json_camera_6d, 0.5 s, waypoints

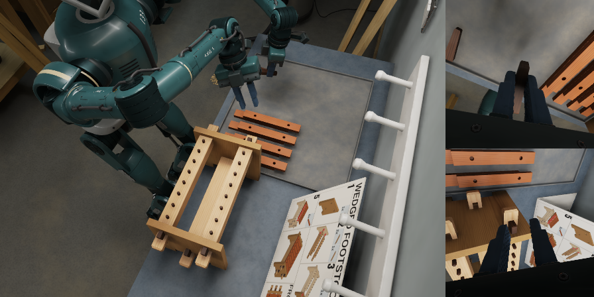R 72 -126 982, 33 76 56, 93 -14 -35, 26. L 160 -261 1209, -9 55 83, -6 83 -56, 13. Base. Camera 1863, -7 -51 -86
{"right": {"position": [0.072, -0.126, 0.982], "rotation": [0.186, -0.637, 0.748, 0.927, -0.140, -0.349], "gripper": 0.026}, "left": {"position": [0.160, -0.261, 1.209], "rotation": [0.994, 0.097, 0.039, -0.059, 0.827, -0.559], "gripper": 0.013}, "base": [0.000, 0.000, 0.000]}

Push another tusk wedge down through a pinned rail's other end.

{"right": {"position": [0.065, -0.166, 0.974], "rotation": [-0.096, -0.720, 0.687, 0.676, -0.554, -0.486], "gripper": 0.038}, "left": {"position": [0.170, -0.225, 1.088], "rotation": [0.886, -0.139, 0.443, 0.388, 0.745, -0.543], "gripper": 0.000}, "base": [0.000, 0.000, 0.000]}
